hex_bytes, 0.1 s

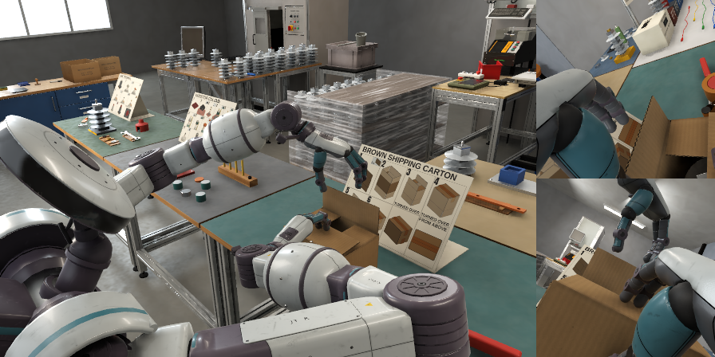R 91 650 1016, 48 67 56, 52 -74 43, 76, tips 21 11 153, 34 105 155, 9 110 154. L 184 524 1118, 21 97 -8, -93 23 28, 82, tips 21 -4 153, 30 -106 155, 6 -106 154. Base. Camera 796, -2 41 91, 100 5 0

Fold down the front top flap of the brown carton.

8008008008008008007C28008008008008008008008008007E985E8937BF8A37066C28007D880680082E8007FF82D801800800800
